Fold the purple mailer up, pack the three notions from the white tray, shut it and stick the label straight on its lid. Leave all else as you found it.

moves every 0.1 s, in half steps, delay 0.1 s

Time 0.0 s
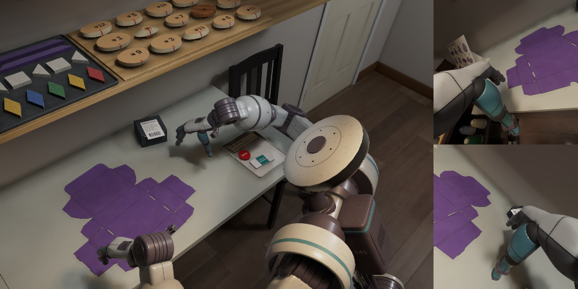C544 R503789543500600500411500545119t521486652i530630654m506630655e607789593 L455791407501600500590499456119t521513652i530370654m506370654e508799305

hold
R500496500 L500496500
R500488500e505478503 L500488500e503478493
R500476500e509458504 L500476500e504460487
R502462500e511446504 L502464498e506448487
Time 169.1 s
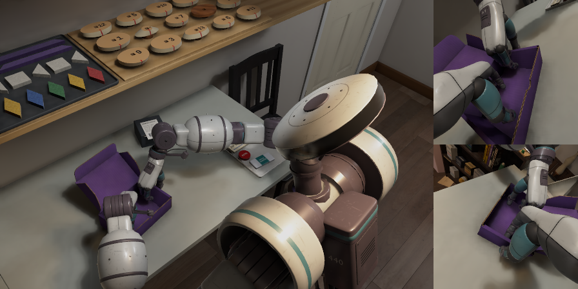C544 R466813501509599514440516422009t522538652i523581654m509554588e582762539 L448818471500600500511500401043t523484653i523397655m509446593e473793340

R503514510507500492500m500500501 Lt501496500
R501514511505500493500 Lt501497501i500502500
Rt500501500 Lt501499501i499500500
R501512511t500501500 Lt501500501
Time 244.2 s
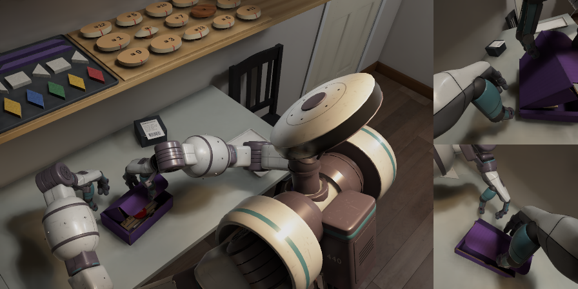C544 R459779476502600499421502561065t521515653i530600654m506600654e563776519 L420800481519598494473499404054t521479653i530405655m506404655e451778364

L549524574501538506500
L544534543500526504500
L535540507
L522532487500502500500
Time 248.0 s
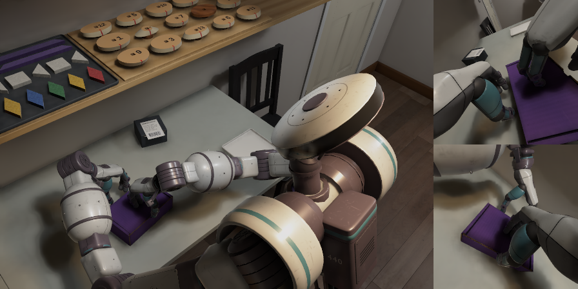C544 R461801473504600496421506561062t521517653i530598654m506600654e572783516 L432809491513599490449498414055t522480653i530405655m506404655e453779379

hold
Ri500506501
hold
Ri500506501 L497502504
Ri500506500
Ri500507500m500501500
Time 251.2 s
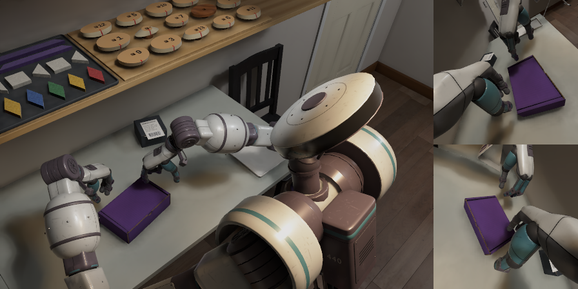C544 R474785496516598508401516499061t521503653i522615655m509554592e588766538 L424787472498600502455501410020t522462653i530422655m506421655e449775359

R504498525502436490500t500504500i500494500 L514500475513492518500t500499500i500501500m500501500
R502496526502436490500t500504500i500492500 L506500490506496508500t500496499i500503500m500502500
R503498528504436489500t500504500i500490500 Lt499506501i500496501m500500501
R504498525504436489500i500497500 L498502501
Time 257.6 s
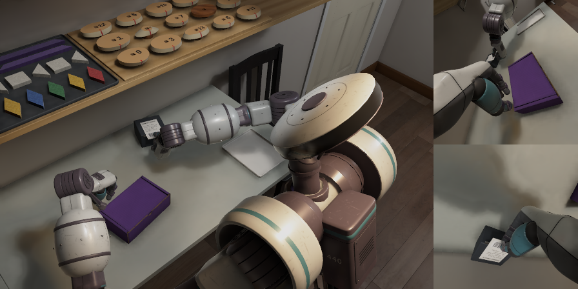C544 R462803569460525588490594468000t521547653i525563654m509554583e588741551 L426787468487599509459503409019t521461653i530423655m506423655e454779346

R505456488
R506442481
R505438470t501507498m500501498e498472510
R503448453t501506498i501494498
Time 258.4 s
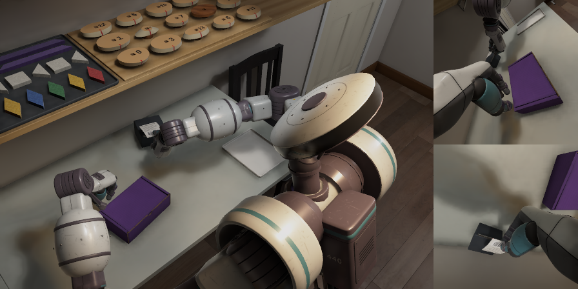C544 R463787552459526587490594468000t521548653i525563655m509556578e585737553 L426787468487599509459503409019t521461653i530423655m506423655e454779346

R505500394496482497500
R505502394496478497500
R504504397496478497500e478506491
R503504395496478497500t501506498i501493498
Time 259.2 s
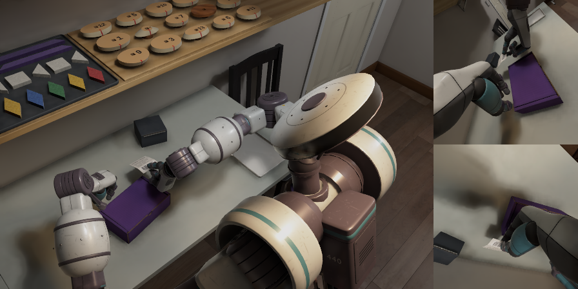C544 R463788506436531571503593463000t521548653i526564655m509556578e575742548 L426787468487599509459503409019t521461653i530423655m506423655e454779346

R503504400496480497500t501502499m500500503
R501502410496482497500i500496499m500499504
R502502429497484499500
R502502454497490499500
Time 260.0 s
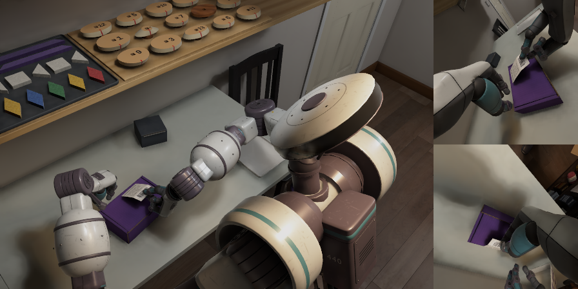C544 R464789478424534556514592463000t521547653i525564655m509555582e565746542 L426787468487599509459503409019t521461653i530423655m506423655e454779346

hold
hold
R500498500
hold
hold
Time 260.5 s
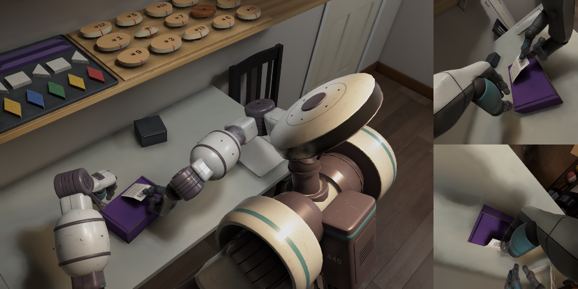C544 R464789478424534556514592463000t521547653i525564655m509555583e565746542 L426787468487599509459503409019t521461653i530423655m506423655e454779346

hold
R500512500
R500524500
R501532502
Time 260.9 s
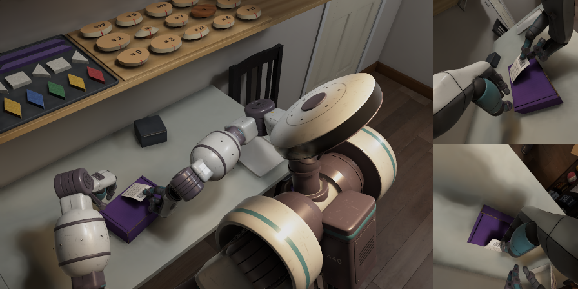C544 R464790478425534556514592463000t521547653i525564655m509555583e565746541 L426787468487599509459503409019t521461653i530423655m506423655e454779346

R501532502
R500532500
R502528499
R500518500
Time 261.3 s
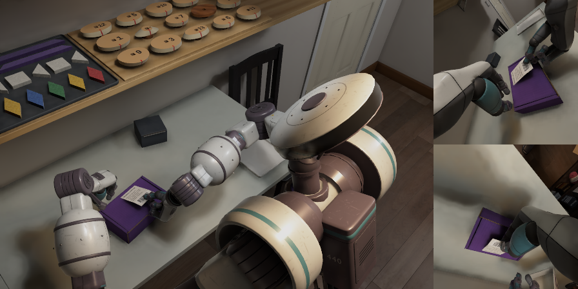C544 R464797478425534556514592463000t521547653i525564655m509555583e566749540 L426787468487599509459503409019t521461653i530423655m506423655e454779346

R500506500
hold
hold
L513504516
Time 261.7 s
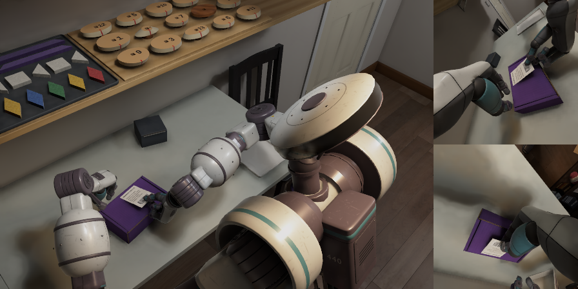C544 R464798478424534556514592463000t521547653i525564655m509555583e567750540 L426787468487599509459503409019t521461653i530423655m506423655e454779346

L529510535
L548518559500498500500
L559522573
L561526572
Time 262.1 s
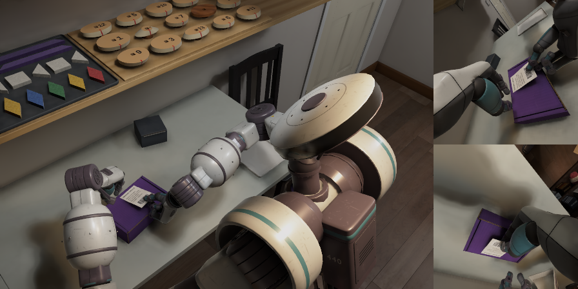C544 R464798478425534556514592463000t521547653i525564655m509555583e566750540 L433790476487599509460503408019t521461653i530423655m506423655e455781351

L554530562
L542536548
L530540532
L516540514
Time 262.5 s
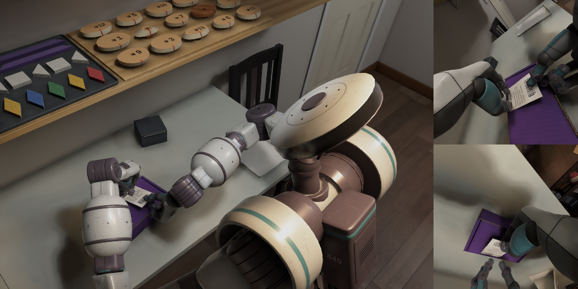C544 R464798478425534556514592463000t521547653i525564655m509555583e567750540 L444797489487599509460503408018t521461653i530423655m506423655e459785361

L504534504
R495500503 L501528502e518514495
R492498506t501503499i500498499 L500526500
R494498505t500501500i500499500 L500524500
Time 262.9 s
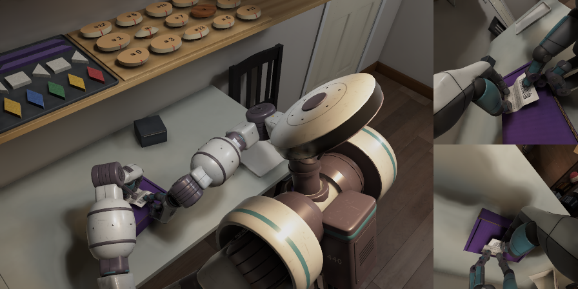C544 R463798479424534556514592463000t521547653i525563655m509555583e566750540 L445802490487599509460504408019t520462653i530423655m506423655e462788362

R496500504t500499500i500501500
R495498503 Lt502500500
R495494503t500499500i500501500 Lt503500500
R498492501t500498500i500502500 L497524499
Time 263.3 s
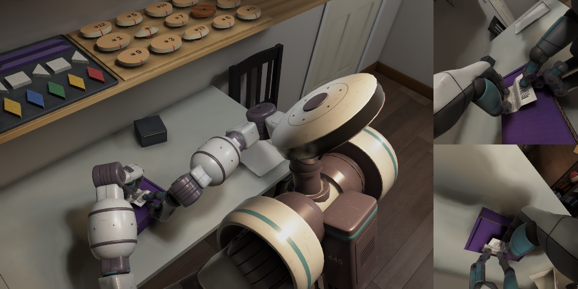C544 R463798479424534556514592463000t521546653i525564655m509555583e566749540 L445802490487599509460503408019t520462653i529423654m506423655e462788362

R498492501t500497500i499504500
Rt500493500i498510500m500500503 Lt504499500
Rt501490500i498516499m500500506 Li501499501
Rt501490500i498519499m500500507
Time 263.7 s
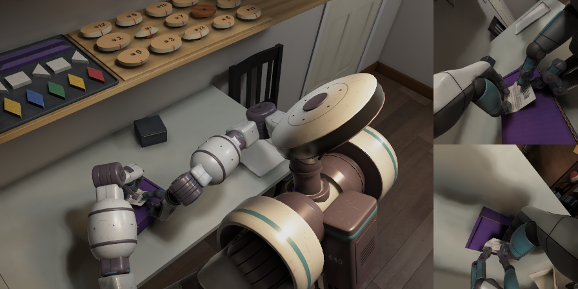C544 R463796479425534556514592463001t521541653i524570654m509555585e566749540 L445802490487599509460503408019t520462653i530423654m506423655e462788362

Rt500494500i498516499m500500506 Lt505499501
Rt500498500i498511499m500500503
Rt500501500i498509500m500500502 Lt505498501
Rt500502500i498508501 Lt506498500i500498500
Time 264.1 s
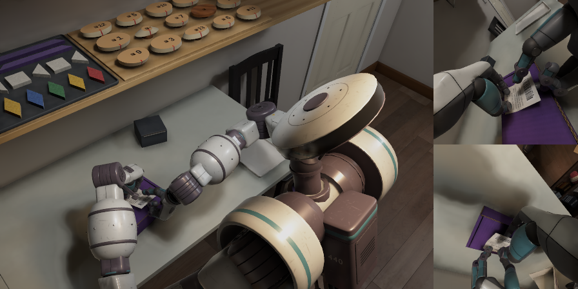C544 R463796480424534556514592463014t521534653i523582652m509554592e566748541 L446802490487599509460503408019t520462653i530424655m506423655e462788362

Ri498507502
Li500498500
Ri498507502m500500501
Ri499506502 Lt507499501i499498501
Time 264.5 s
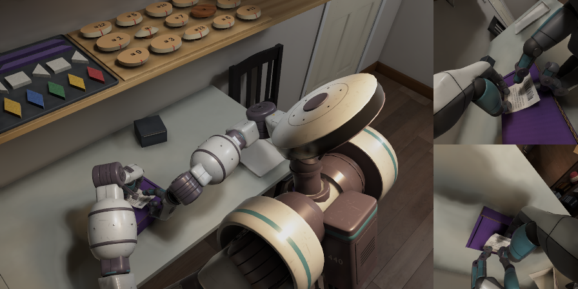C544 R463796479425534556514592463013t522535653i523583654m509554592e566748541 L445802490487599509460503408019t520461653i530423654m506423655e462788362

R499504498t500501500i499507501
R502504495t500504499i500500499m500500498
R505502493t500508498i500495499m500499496 Lt507499500
R507504492t501508498i501495499 Lt507499500
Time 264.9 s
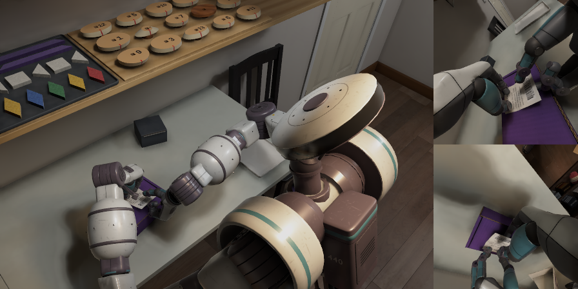C544 R463796479425534556514592463010t522538653i523583654m509554592e566749541 L445802490487599509460503408018t521461654i530422655m506423655e462788362

R512502489i501495499m500500496
R514500488t501504500i501494499m500500496 L498524501502498499500
R514500488t499491502i499502501m500500503 Lt506500500
R512502492t499490502m500501504
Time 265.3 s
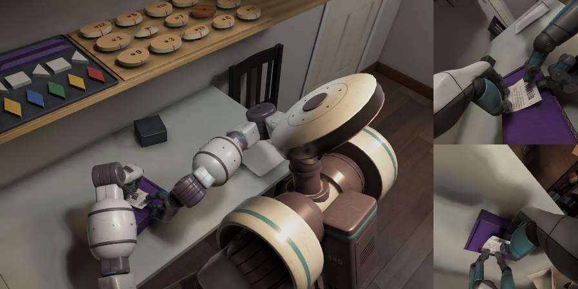C544 R466796476424534556514592463001t522545651i524577653m509554587e566749540 L445802490486599509460503408018t521461653i530422655m506423655e462788362

R513502491
R520500486m500501503
R527498482
R531494478
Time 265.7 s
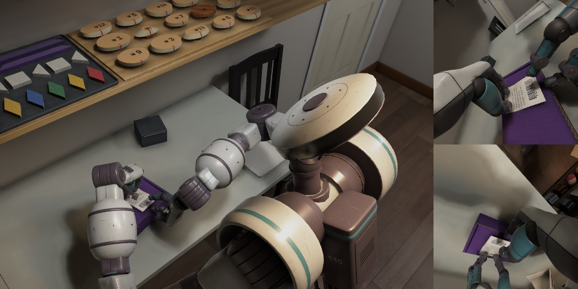C544 R470795473424534556514592463013t521535653i523582655m509555592e567750540 L445802490486599510460503408019t521462653i530423655m506423655e462788362

R535488480501500497500t500497500i500502500 L500518500
R535482503505496488500t500496500i499503500e496478511 L500492500i501499500
R532478524510492479500t500497500i500502500e497456521 L504468496
R530476537513490473500t500496500i499505500 L528464479t501500500
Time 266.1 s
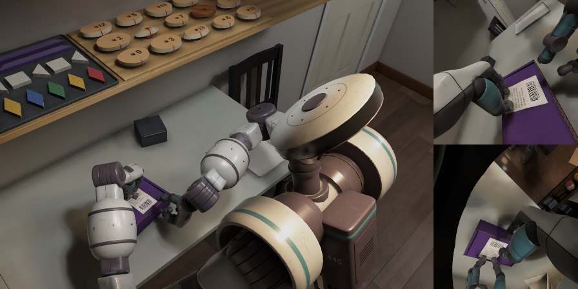C544 R478792472425536555519592465017t521532653i523584655m509555593e567750540 L445801490487599509460503408019t526461653i530422655m506423655e462789362

R532478542513490473500t500498500i499502500 L547484465t496500500i500501500
R536482554507494479500t500495500i499505500 L540518469t495500500
R536482571498498483500t501498500i500502500 L518536487
R533488584493500486500t500495500i499505500 L504542498
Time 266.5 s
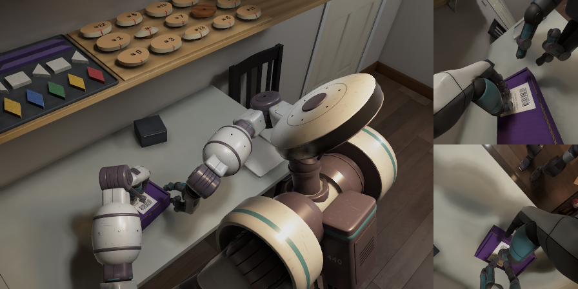C544 R485788481428545553536589473022t521528653i522588655m509555593e570740546 L452799484487599510461504408018t523461653i530423655m506423655e463789357

R532490589492500488500t500498500i500501500 L501534502t499500500
R531490583493500490500t500495500i499504500 L500520500
R529490575493502490500t500494500i499506500 L500514500
R521494559494502492500 L498490501
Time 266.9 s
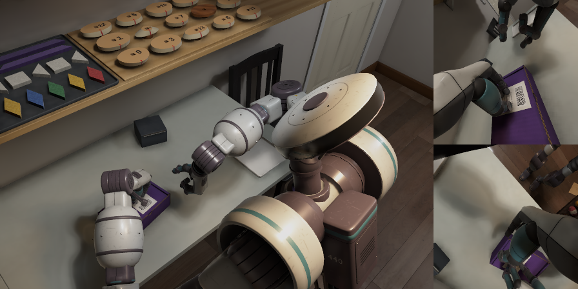C544 R492785498432553550543585468028t521524653i522592655m509555593e588732555 L453802484486599510461504408018t521461653i530423655m506423655e465790355

R513496543496500493500i500503500 L504466496
R505498522 L529464478
L549484464
L540516469e523516470
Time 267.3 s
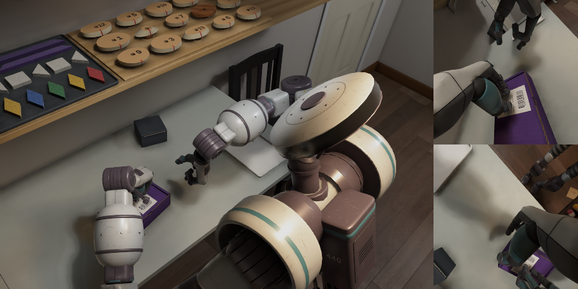C544 R495785506434557549546582466035t521520653i521596655m509555593e597728558 L457797482487599510461504408018t521461653i530423655m506423655e464789354

L516534487
R500502500 L504542498
L499534503
L500518500
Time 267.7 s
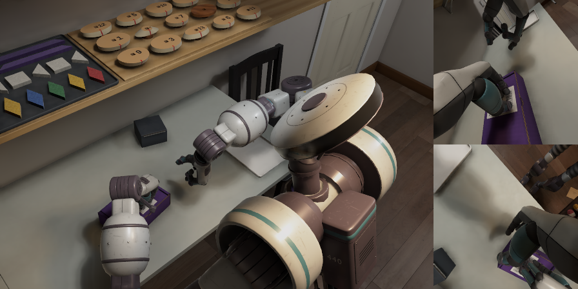C544 R495784506434557549546582466035t521520653i521596655m509555593e597728557 L460802479487599510461504408018t521461653i530423655m506423655e468792349

L500518500
hold
hold
hold
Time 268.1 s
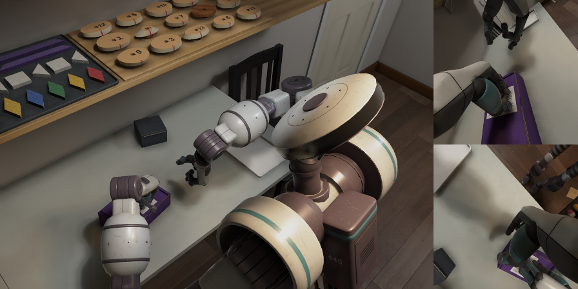C544 R495785506434557549546582466035t521520653i521596655m509555593e597728557 L460802478487599510461504408018t521461653i530423655m506423655e468792349

hold
R496502502
R496502504 Lt502501501
Li500499500
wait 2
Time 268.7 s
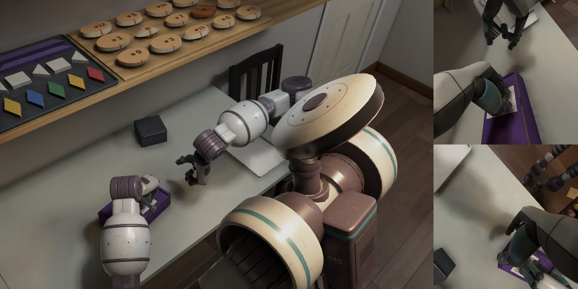C544 R495785506434557549546582466035t521520653i521596655m509555593e597728557 L460802478487599509461503408018t521461653i530423655m506423655e468792349

L498496501t502502500
L496474500t502503500i500499500m500499500
R498500501 L484454495t501505500i500497500m500497500
L472446485t499501500i500499500m500499500
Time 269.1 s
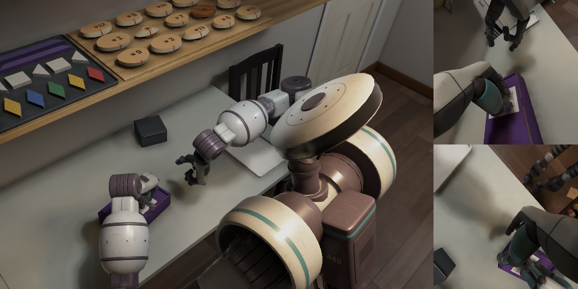C544 R495785506434557549546582466035t521520653i521596655m509555593e597728558 L460799479487599509461503408021t522463653i530422655m506422655e467791350

L460458478t499503500i500496500m500496500
L452474475t499501500i500499500m500498500
L450484476t500504500i500496500m500495500
L447484475t500501500i500499500m500499500e486484485
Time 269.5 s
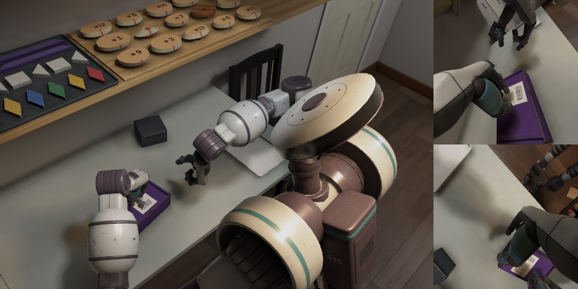C544 R495785506434557549546582466035t521520653i521596655m509555593e597728557 L451791474487599510460504408027t522465653i530419655m506419655e461786348

L450482476t500504500i500496500m500496500e487484487
L449484474t500501500i500499500m500499500e486482485
L449482474t500504500i500496500m500496500
L451484473t500501500i500499500m500499500
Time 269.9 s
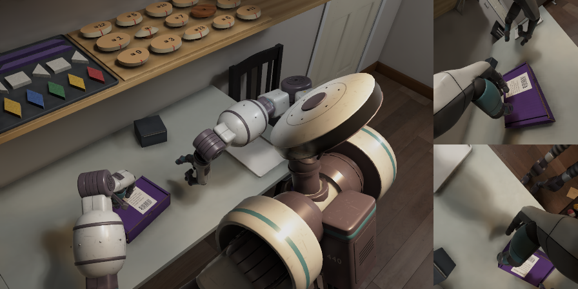C544 R495785506434557549546582466035t521520653i521596655m509555593e597728557 L440787469487599510460504408033t521468653i530416655m506415655e458783344

L452484475t500504500i500496500m500496500
L453484477t500506500i500494500m500494500
L459486480t500510500i500491500m500491500
L467490483i500492500m500493500
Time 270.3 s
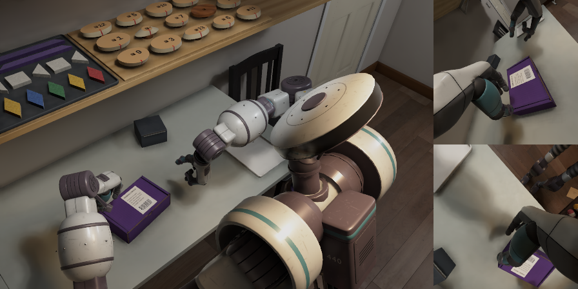C544 R495785506434557549546582466035t521520653i521596655m509555593e597728557 L430784464487599510460504408043t521473653i530410655m506410655e455778341

L476492488
L483494493
L491496496
L497500499
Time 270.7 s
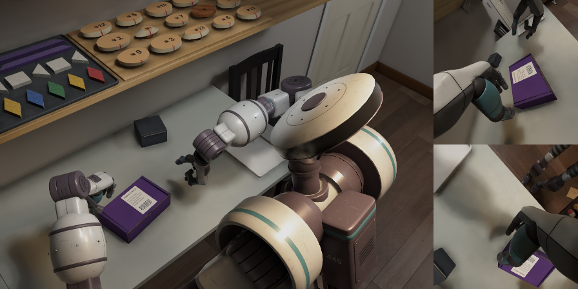C544 R495785506434557549546582466035t521520653i521596655m509555593e597728557 L425782461487599510461504408055t521480653i530404655m506404655e453776340

hold
hold
hold
hold
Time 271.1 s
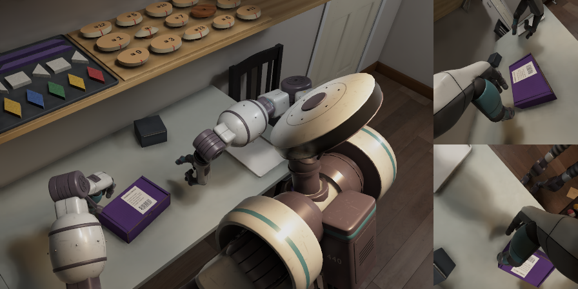C544 R495785506434557549546582466035t521520653i521596655m509555593e597728557 L425782461487599510461504408056t521480653i530404655m506404655e453776340

hold
hold
hold
hold
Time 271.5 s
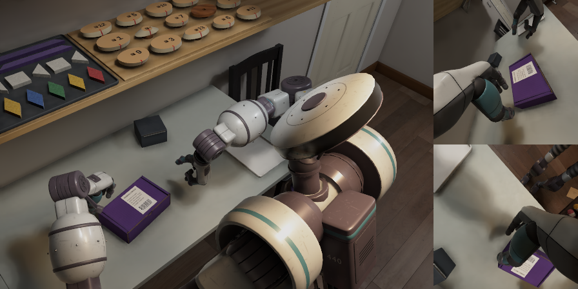C544 R495785506434557549546582466035t521520653i521596655m509555593e597728557 L425782461487599510461504408056t521480653i530404655m506404655e453776340

hold
hold
hold
hold
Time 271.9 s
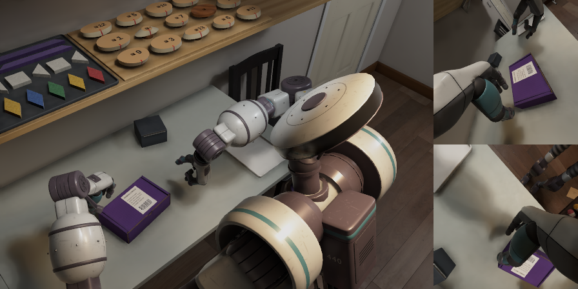C544 R495785506434557549546582466035t521520653i521596655m509555593e597728557 L425782461487599510461504408056t521480653i530404655m506404655e453776340

done
